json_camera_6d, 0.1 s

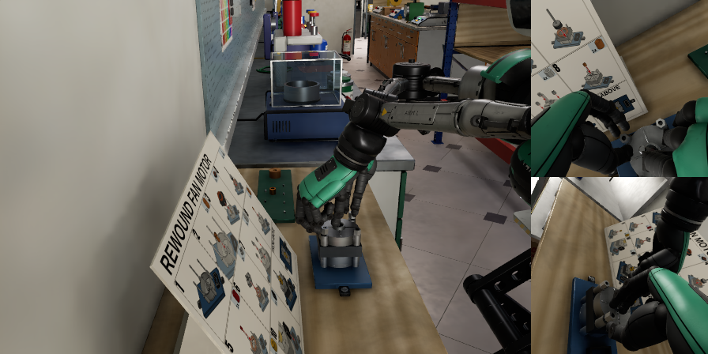R 167 56 883, -16 96 22, -42 13 -90, 17, tips 15 31 125, 24 63 126, 6 63 125, -10 40 66, -21 39 59. L 108 80 827, 21 82 54, 97 -22 -4, 17, tips 15 -31 125, 24 -63 125, 6 -63 125, -10 -41 66, -22 -39 59. Base. Camera 1363, -3 -92 -39
{"right": {"position": [0.167, 0.056, 0.883], "rotation": [0.891, 0.237, -0.386, -0.423, 0.132, -0.896], "gripper": 0.017, "thumb": [0.015, 0.031, 0.125], "index": [0.024, 0.063, 0.126], "middle": [0.006, 0.063, 0.125], "ring": [-0.010, 0.040, 0.066], "little": [-0.021, 0.039, 0.059]}, "left": {"position": [0.108, 0.080, 0.827], "rotation": [-0.092, -0.534, 0.841, 0.974, -0.225, -0.036], "gripper": 0.017, "thumb": [0.015, -0.031, 0.125], "index": [0.024, -0.063, 0.125], "middle": [0.006, -0.063, 0.125], "ring": [-0.010, -0.041, 0.066], "little": [-0.022, -0.039, 0.059]}, "base": [0.000, 0.000, 0.000]}

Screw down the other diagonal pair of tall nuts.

{"right": {"position": [0.166, 0.061, 0.885], "rotation": [0.945, 0.204, -0.255, -0.295, 0.196, -0.935], "gripper": 0.016, "thumb": [0.015, 0.031, 0.125], "index": [0.024, 0.062, 0.126], "middle": [0.006, 0.063, 0.126], "ring": [-0.010, 0.040, 0.066], "little": [-0.021, 0.040, 0.059]}, "left": {"position": [0.107, 0.085, 0.830], "rotation": [-0.227, -0.483, 0.845, 0.956, -0.278, 0.098], "gripper": 0.017, "thumb": [0.015, -0.031, 0.125], "index": [0.024, -0.063, 0.125], "middle": [0.007, -0.063, 0.126], "ring": [-0.010, -0.041, 0.065], "little": [-0.021, -0.039, 0.059]}, "base": [0.000, 0.000, 0.000]}
